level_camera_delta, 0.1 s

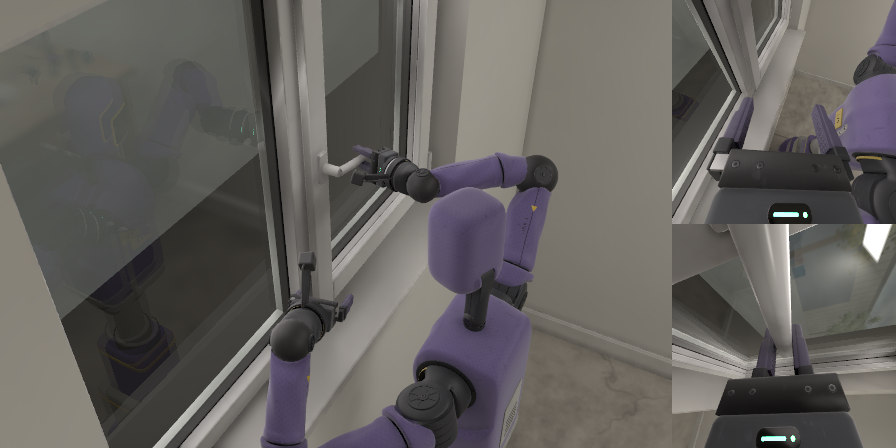R 24 842 1263, -68 8 73, 8 -98 18, 17. L -40 883 892, 27 38 89, 95 2 -30, 68. Camera 2336, -2 63 78, 100 3 0

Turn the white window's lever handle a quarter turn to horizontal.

R500478503519500492483 L500500500
